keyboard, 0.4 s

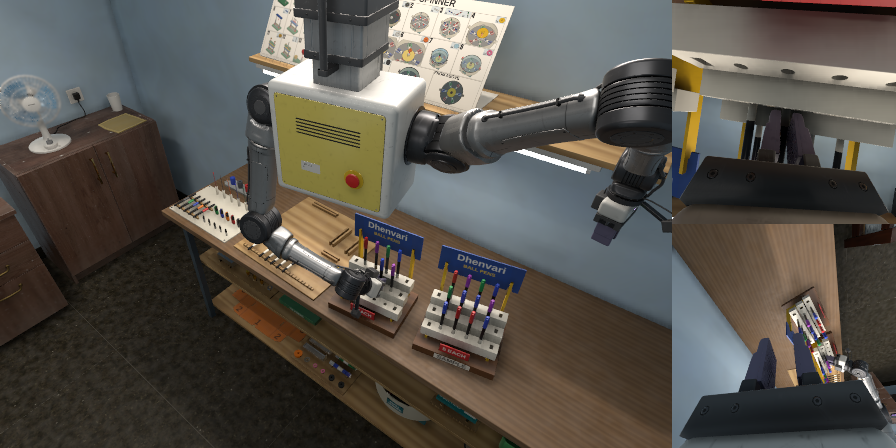R 602 638 740, 0 100 0, -74 0 -67, 24. L 132 1041 976, 57 57 59, -72 0 69, 12. Base. Camera 1171, -1 63 78, 100 1 0

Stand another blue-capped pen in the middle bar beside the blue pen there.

L> a9 r4 s9 z9
